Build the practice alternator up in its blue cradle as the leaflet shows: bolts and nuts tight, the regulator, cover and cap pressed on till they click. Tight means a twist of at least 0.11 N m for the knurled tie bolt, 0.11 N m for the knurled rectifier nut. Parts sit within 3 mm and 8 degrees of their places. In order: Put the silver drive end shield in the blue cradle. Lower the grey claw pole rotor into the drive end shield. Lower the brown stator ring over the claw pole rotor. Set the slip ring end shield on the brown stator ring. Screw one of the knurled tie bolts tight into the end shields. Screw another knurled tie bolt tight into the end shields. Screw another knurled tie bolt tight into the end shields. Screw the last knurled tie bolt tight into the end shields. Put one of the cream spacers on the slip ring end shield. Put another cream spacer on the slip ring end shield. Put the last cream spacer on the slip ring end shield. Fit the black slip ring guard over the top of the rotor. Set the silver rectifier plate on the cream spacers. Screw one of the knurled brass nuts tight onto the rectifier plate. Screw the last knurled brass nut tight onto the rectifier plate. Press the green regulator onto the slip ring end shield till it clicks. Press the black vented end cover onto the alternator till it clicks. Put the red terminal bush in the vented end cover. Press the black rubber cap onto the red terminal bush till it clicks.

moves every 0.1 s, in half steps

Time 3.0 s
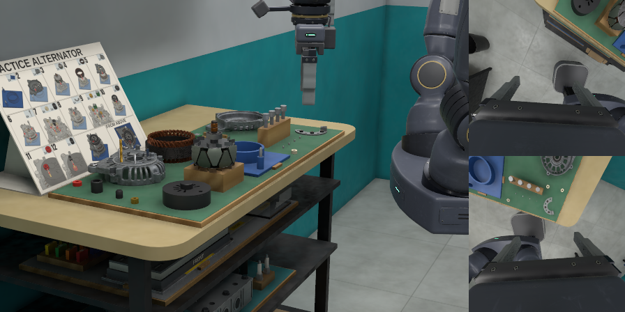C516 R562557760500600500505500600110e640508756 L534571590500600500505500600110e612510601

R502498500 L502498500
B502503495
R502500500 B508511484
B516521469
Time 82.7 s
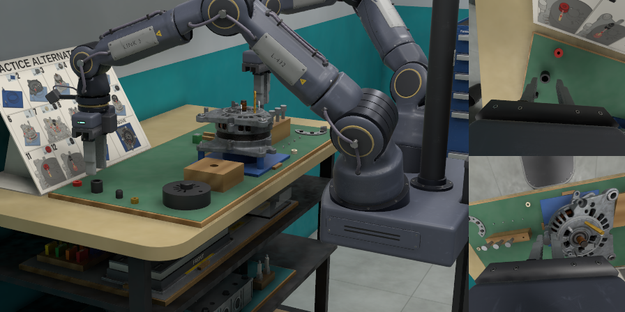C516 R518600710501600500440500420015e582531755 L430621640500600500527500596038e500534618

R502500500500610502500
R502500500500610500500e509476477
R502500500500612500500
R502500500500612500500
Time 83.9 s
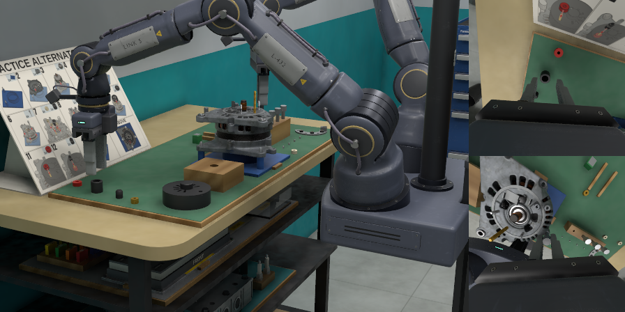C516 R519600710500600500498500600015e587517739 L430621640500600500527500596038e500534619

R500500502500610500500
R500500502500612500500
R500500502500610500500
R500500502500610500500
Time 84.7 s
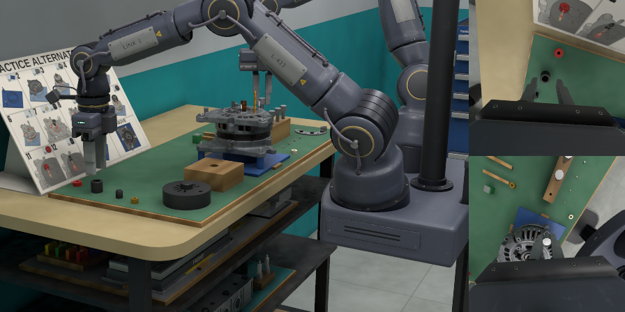C516 R518600710500600500600500493015e588513731 L430622640500600500527500596038e500534618

R502500502500610500500
R502500502500612500500
R502500502500610500500
R502500502500604500515
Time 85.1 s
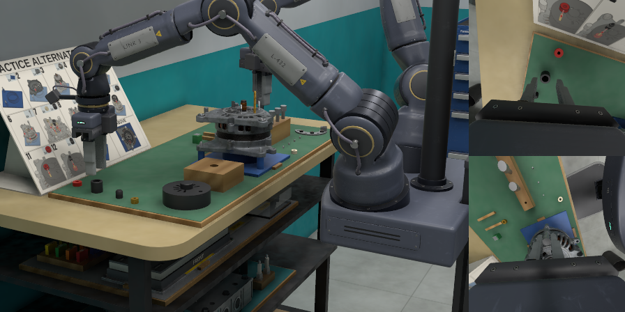C516 R518601710500600500563500422015e589511727 L430622640500600500527500596038e500534618

R502500502500566500507
R502500502500522500500
R502500502500462500500
R502498502500412500500
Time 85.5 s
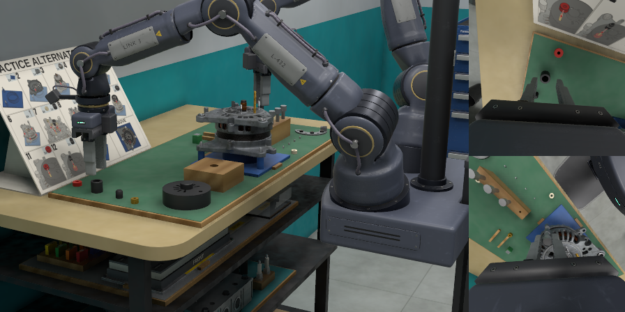C516 R518601710500600500548500412022e589511726 L430622640500600500527500596038e500534618

R504498500500390500500e495510523
R504498498500388500500
R502500500500388500500
R502500500500388500500
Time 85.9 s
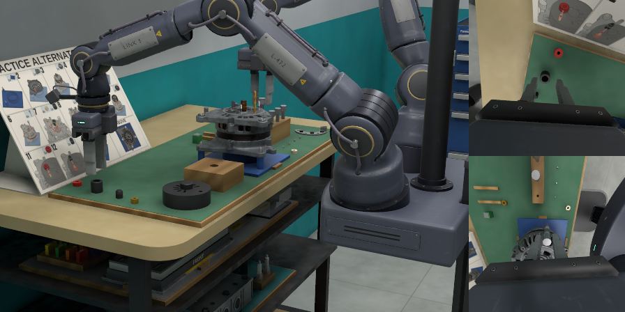C516 R518601710500600500597500475022e589512730 L430621640500600500527500596038e500534618

R502498500500388500500
R502498500500388500500
R502498500500388500500e495512525
R502500500500388500500
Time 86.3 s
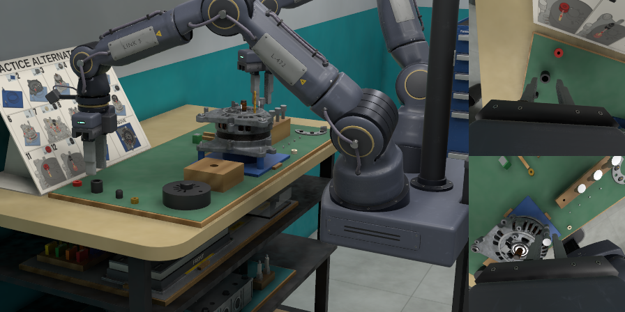C516 R518600710500600500583500556022e588514734 L430621640500600500527500596038e500534618

R502500500500388500500
R504500500500388500500
R504498500500390500500
R502498500500390500500
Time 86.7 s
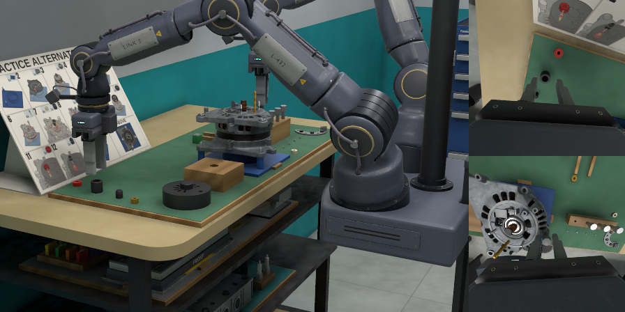C516 R519601710500600500514500599022e588516738 L430621640500600500527500596038e500534618

R502498500500390500500e491518527
R502500500500388500500
R502500500500388500500
R502500500500390500500
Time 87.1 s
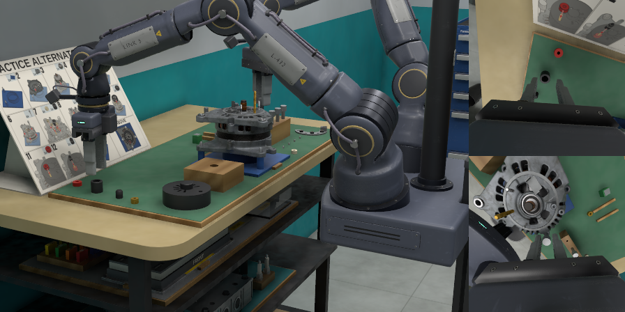C516 R518600710500600500437500578022e586520743 L430621640500600500527500596038e500534618

R502500500500388500500
R502498500500386500500
R502498500500388500500e489526529
R502500500500390500500
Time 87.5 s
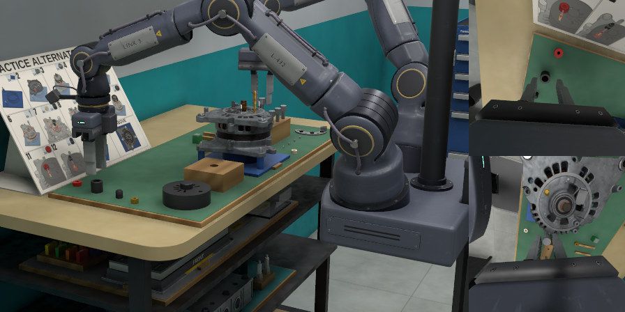C516 R518600710500600500400500504022e585524749 L430621640500600500527500596038e500534618

R502500500500392500500
R502498500500390500500
R504498500500388500500e485534530
R502500500500398500478
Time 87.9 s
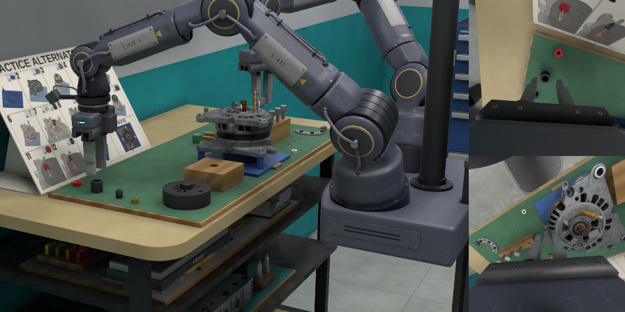C516 R519600710500600500430500429022e582530754 L430621640500600500527500596038e500534618

R502500500500440500500
hold
hold
hold
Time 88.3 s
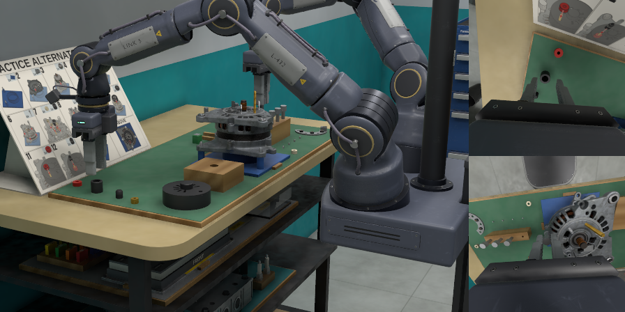C516 R518600710501600500451500413015e581532756 L430621640500600500527500596038e500534618

hold
hold
hold
R502500500500546500500
R502500500500590500500
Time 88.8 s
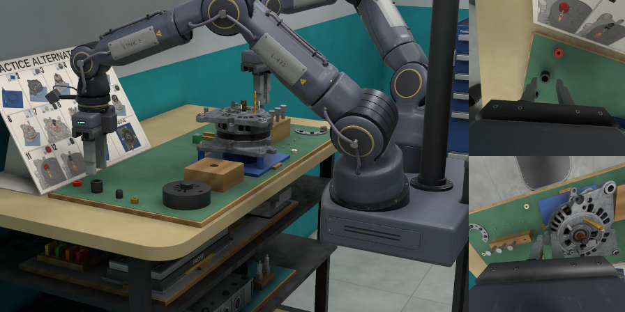C516 R518600710500600500432500427015e582531755 L430621640500600500527500596038e500534618

R502500500500606500500
R502500500500606500500e510476479
R502500500500608500500
R502500500500608500500
